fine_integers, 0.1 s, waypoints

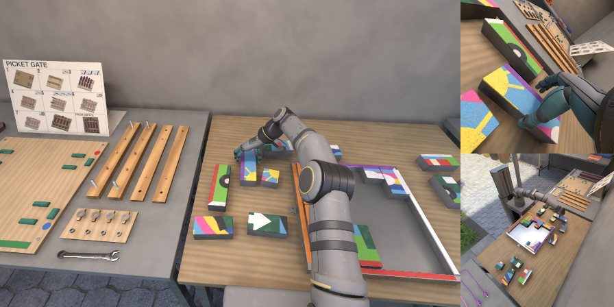R 598 134 48, 0 1 -100, -1 100 1, 69, tips 12 -1 105, 18 80 106, 4 80 105. Base. Camera 21 164 669, 70 5 -71, 7 -100 0
59814,13351,4795,-159,31407,87,6882,1241,-138,10513,1812,7997,10571,362,8011,10540,0,0,0

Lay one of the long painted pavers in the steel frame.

59835,13401,3035,-157,31390,-42,6316,1242,62,10514,1812,7716,10570,362,7556,10540,-10,-38,-2
